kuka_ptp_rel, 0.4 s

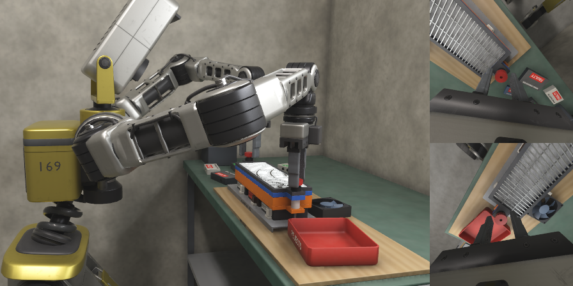R joints 116 49 -97 99 -72 99 -92, 438 -225 987, 1 1 -100, 61 79 1, 38. L joints 128 25 -113 95 123 -83 93, 431 90 986, 0 0 -100, -53 85 0, 38. Torso joints 301. Base. Camera 89 -1013 1195, 21 96 -16, 98 -21 1

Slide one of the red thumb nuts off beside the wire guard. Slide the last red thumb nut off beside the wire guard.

R: PTP_REL {A1 3.16, A2 -0.44, A3 -4.42, A4 0.05, A5 1.63, A6 -2.14, A7 49.89}
L: PTP_REL {A1 -5.57, A2 1.85, A3 7.38, A4 0.19, A5 -5.09, A6 -4.35, A7 -48.01}
